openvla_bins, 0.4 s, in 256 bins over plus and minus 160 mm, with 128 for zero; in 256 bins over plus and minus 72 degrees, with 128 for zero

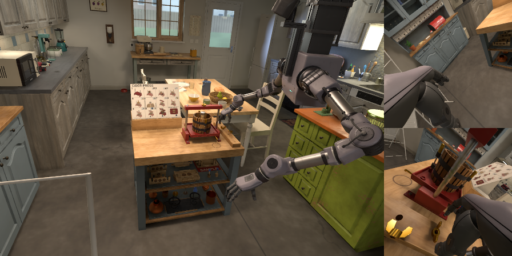R 284 -49 2028, -11 90 42, -98 -1 -21, 43, tips 15 7 124, 24 86 126, 5 44 74, -11 40 66, -27 38 60. L 220 305 1024, -7 90 43, 99 10 -4, 96, tips 15 12 123, 26 -105 124, 5 -106 125, -16 -106 122, -40 -102 103. Base. Camera 1653, 7 -90 -43

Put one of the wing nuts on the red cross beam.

126 146 139 128 128 128 115 128 128 128 128 128 128 128 128 128 128 128 128 128 128 128 128 128 128 128 128 128 255 128 128 128 128 128 128 128 128 128 128 128 128 128 128 128 128 128 128
